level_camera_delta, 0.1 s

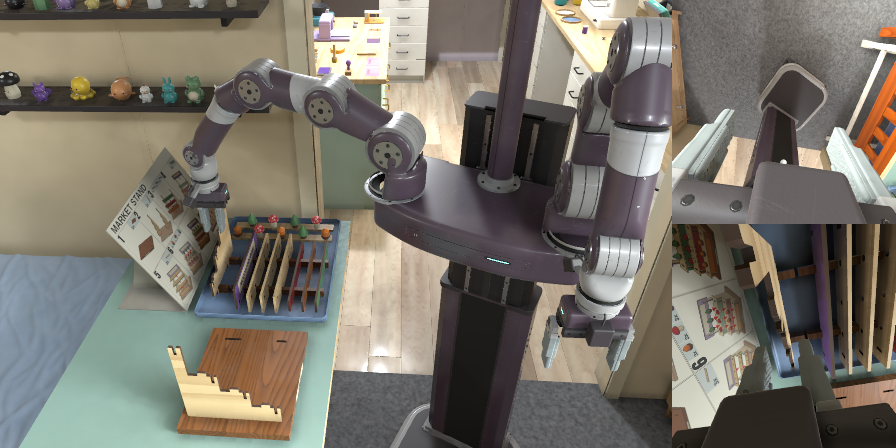R -354 873 1215, 0 100 0, 99 0 -10, 30. L 377 741 626, 0 100 0, -100 0 9, 94. Base. Camera 1054, -2 59 81, 100 4 0

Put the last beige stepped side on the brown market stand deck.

R499527499500500501490 L500500500
